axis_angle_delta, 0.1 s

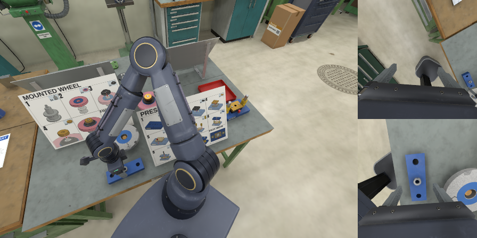R 347 -64 79, 0 0 -100, 89 -45 0, 82. L 360 480 326, 0 0 -100, 42 -91 0, 110. Base. Head -52 55. Camera 18 -56 740, 36 -45 -82, -78 -62 0

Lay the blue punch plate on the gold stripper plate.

right position: 0.1 0.3 -1.2; rotation: 0.50 -0.87 0.01 0.2
left position: 0.0 0.0 0.0
base: 0.0 0.0 0.0
